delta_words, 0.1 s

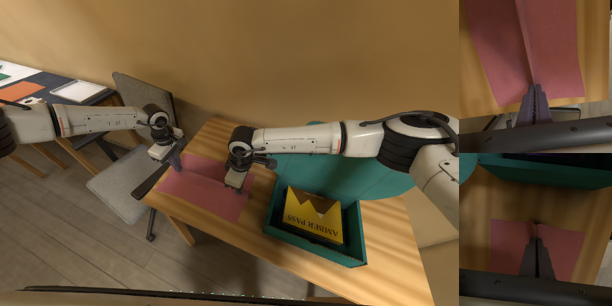R 34 543 295, 1 100 3, -40 3 -91, 2. L -210 544 396, 2 100 3, -40 3 -91, 2. Base. Head 3 49. Camera 573, 0 75 66, 100 0 0

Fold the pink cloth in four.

R right 11 up 38 away 18 tipaway 4 tipright 2 open 3 L right 6 up 39 away 20 tipaway 4 tipright 1 open 3 B500500500
